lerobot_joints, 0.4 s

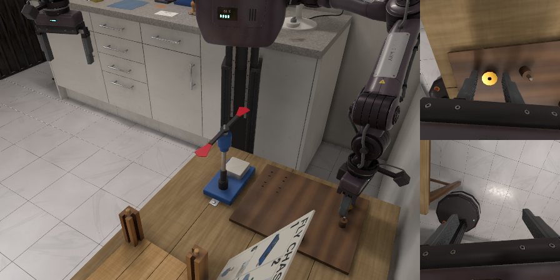R joints -8 131 6 106 -73 37 117, 414 -428 1125, 0 0 -100, 0 -100 0, 110. L joints 90 45 -121 72 -60 10 -2, 540 350 826, 0 0 -100, 85 -53 0, 41. Torso joints 756. Base. Camera 1183 109 1480, -79 -15 -60, -18 98 -1
{"right_j1.pos": -7.7, "right_j2.pos": 130.6, "right_j3.pos": 6.0, "right_j4.pos": 106.1, "right_j5.pos": -73.0, "right_j6.pos": 37.2, "right_j7.pos": 116.9, "right_grip.pos": 100, "left_j1.pos": 90.4, "left_j2.pos": 44.9, "left_j3.pos": -121.5, "left_j4.pos": 72.0, "left_j5.pos": -60.0, "left_j6.pos": 9.5, "left_j7.pos": -2.2, "left_grip.pos": 37, "t1.pos": 756.2, "forward.pos": 0.0, "left.pos": 0.0, "turn_left.pos": 0.0}

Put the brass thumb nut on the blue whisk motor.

{"right_j1.pos": -7.8, "right_j2.pos": 130.6, "right_j3.pos": 6.0, "right_j4.pos": 106.0, "right_j5.pos": -73.0, "right_j6.pos": 37.2, "right_j7.pos": 116.9, "right_grip.pos": 100, "left_j1.pos": 90.4, "left_j2.pos": 44.9, "left_j3.pos": -121.4, "left_j4.pos": 72.1, "left_j5.pos": -60.1, "left_j6.pos": 9.6, "left_j7.pos": -2.2, "left_grip.pos": 1, "t1.pos": 756.2, "forward.pos": 0.1, "left.pos": 0.0, "turn_left.pos": 0.0}
